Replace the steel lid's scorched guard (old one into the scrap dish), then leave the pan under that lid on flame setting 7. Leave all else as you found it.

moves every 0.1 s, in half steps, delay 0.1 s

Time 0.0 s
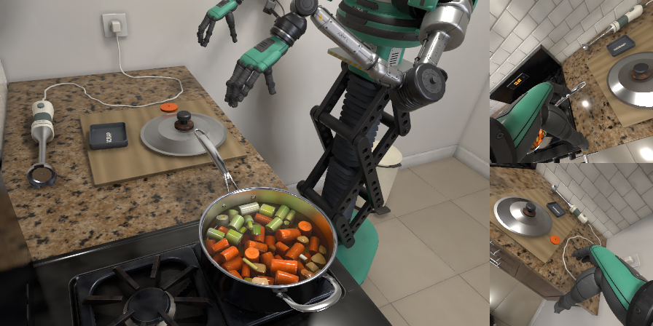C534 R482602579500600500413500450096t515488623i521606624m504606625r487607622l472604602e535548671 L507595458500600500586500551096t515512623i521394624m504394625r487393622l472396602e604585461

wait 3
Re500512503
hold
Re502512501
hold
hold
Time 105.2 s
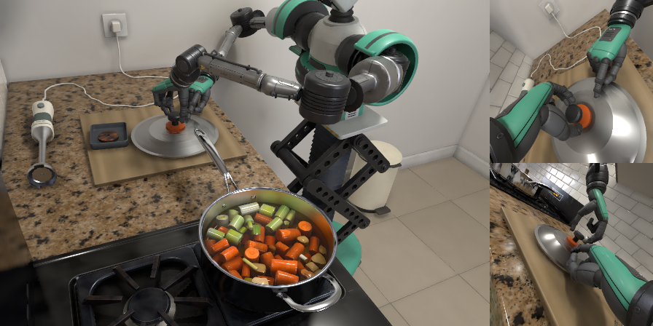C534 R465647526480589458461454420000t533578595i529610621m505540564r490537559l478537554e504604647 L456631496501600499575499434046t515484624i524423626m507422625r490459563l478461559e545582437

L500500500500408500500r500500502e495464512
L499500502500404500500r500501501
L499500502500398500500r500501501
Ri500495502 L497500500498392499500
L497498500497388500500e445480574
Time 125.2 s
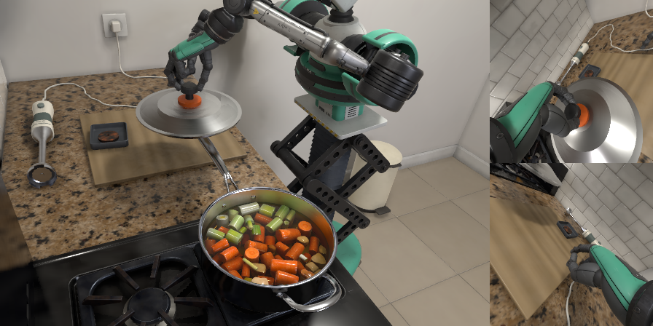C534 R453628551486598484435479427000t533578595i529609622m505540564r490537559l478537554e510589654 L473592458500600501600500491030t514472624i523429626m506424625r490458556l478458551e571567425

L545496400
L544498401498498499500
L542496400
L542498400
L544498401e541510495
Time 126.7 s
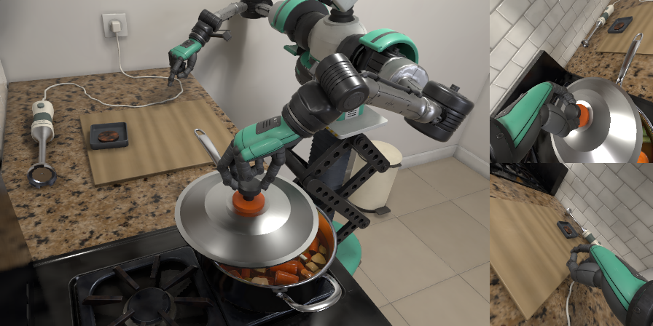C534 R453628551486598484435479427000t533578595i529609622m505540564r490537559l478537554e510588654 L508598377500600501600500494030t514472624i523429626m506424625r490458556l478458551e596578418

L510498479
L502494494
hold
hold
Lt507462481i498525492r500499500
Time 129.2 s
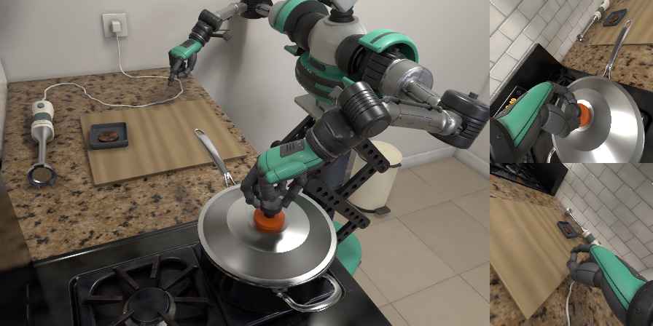C534 R453628551486598484435479427000t533578595i529609622m505540564r490537559l478537554e510589654 L517607379499600500600501494030t516472624i526429626m506425625r490457556l478458551e608582419

hold
L500496500
L501490498
L503484500
L504480501
L504484501
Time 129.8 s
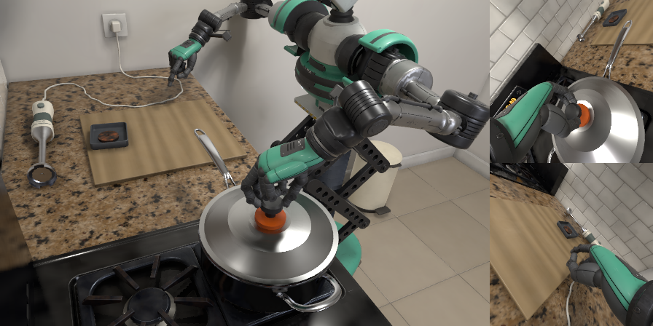C534 R453628551486598484435479427000t533578595i529609622m505540564r490537559l478537554e510589654 L518607378500600500600500494030t516472624i526429626m506425625r490457556l478458551e607582419

hold
L500500500
L500504500
L500508500
L500506503
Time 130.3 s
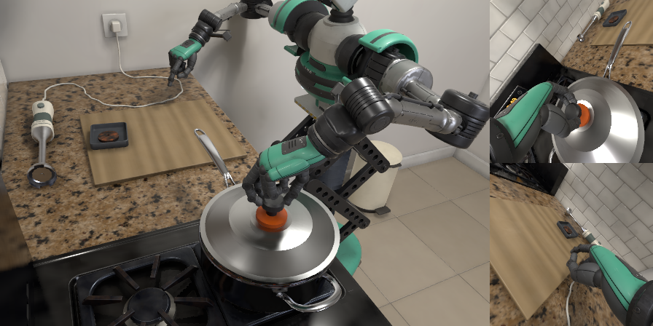C534 R453628551486598484435479427000t533578595i529609622m505540564r490537559l478537554e510589654 L518606378500600500600500494030t516472624i526429626m506425625r490457556l478458551e607582419

L500506503
L502504501
hold
Lt506463482i495526491m499519493
hold
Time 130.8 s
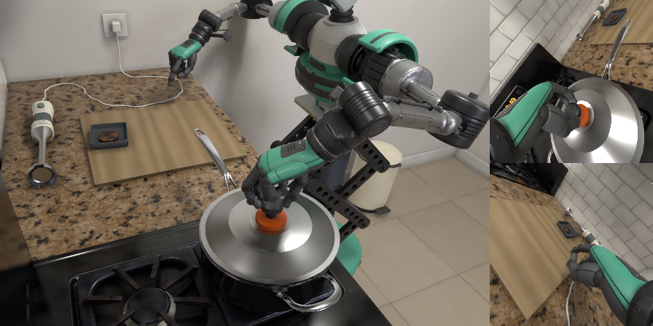C534 R453628551486598484435479427000t533578595i529609622m505540564r490537559l478537554e510589654 L518607378500600500600500494029t516471623i526429626m506424625r490457556l478458551e608583419

hold
L501496498
L500490500
L499484502
L497480503
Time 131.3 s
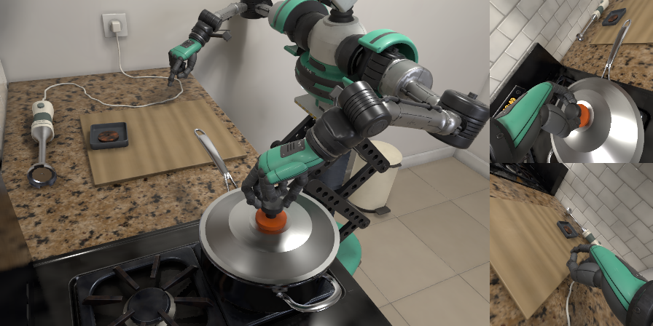C534 R453628551486598484435479427000t533578595i529609622m505540564r490537559l478537554e510589654 L518607378500600500600500493029t516472623i526429626m506425625r490457556l478458551e607582419

hold
hold
L502500501
L502504501
L502506501
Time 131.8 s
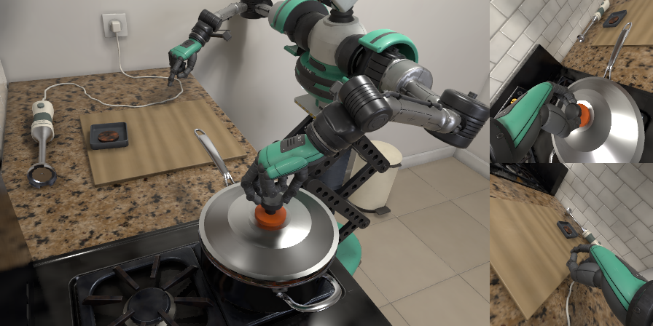C534 R453628551486598484435479427000t533578595i529609622m505540564r490537559l478537554e510589654 L518605379500600500600500494029t517472623i526429626m506425625r490457556l478458551e607582419

L500506500
L500506503
L500504503
hold
hold
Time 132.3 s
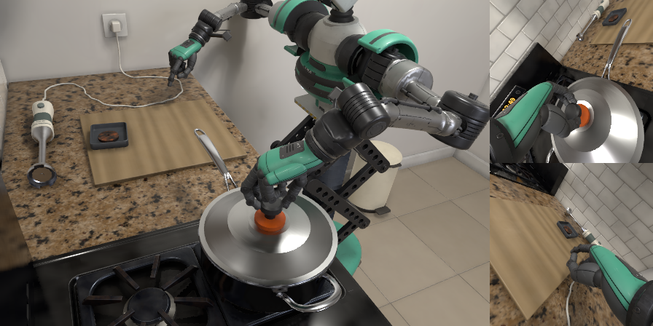C534 R453628551486598484435479427000t533578595i529609622m505540564r490537559l478537554e510589654 L518608379500600500600500494029t517472623i526429626m506425625r490457556l478458551e608583419

hold
L500498500t502480494i497513497m500510498
Lt500499500i500501500m500501500
Lt500501500i500499500m500499500
Lt500501500i500498500m500498500
L502500501i500498500m500498500
Lt500501500i500498500m500498500
Lt500509500i500495500m500494500r500501502l500501503
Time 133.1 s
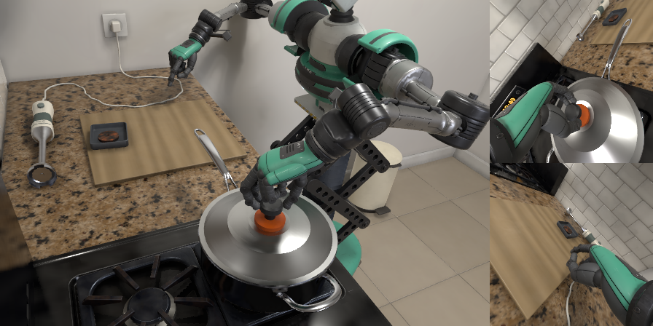C534 R453628551486598484435479427000t533578595i529609622m505540564r490537559l478537554e510589654 L518608379500600500600500494036t517475624i526426626m506422625r490457556l478458551e608583419

Lt499509500i499497499m500494500r500502506
Lt499506500m500497500r500500505l501502506
Lt499502500i499500500m500501500r500500503l501501503
L502496501t499502500i499498500m500501500r500500502
L502492501t499502500m500501500r500500502l500500502
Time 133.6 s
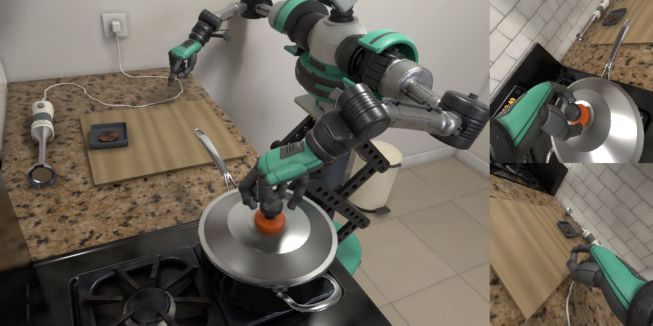C534 R453628551486598484435479427000t533578595i529609622m505540564r490537559l478537554e510589654 L518608379500600500600500494048t516484624i524422625m506418625r490458562l478460556e608583419

L503484503m500502500r500500502
L503472503m500503500r500500502
L502472501l500500502
Lr500501501
Re501500498 Lr500501501e496510499
